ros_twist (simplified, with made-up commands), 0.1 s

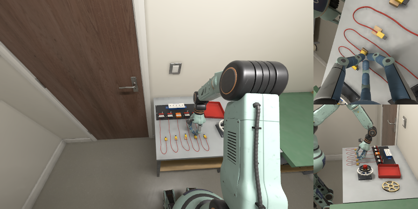R 375 -81 35, -42 0 -91, 91 -1 -42, 7, tips 0 -11 147, 10 6 147, -11 6 147. Base. Camera 51 205 688, 67 -4 -74, -6 -100 0

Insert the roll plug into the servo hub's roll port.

twist: {linear: {x: -0.013, y: 0.004, z: -0.031}, angular: {x: 0.00, y: 0.00, z: 0.00}}
gripper: {position: 0.000}
thumb: {thumb_x: 0.000, thumb_y: 0.013, thumb_z: 0.000}
index: {index_x: -0.010, index_y: -0.005, index_z: 0.000}
middle: {middle_x: 0.000, middle_y: 0.000, middle_z: 0.000}
cmd_vel: {linear: {x: 0.000, y: 0.000}, angular: {z: 0.00}}
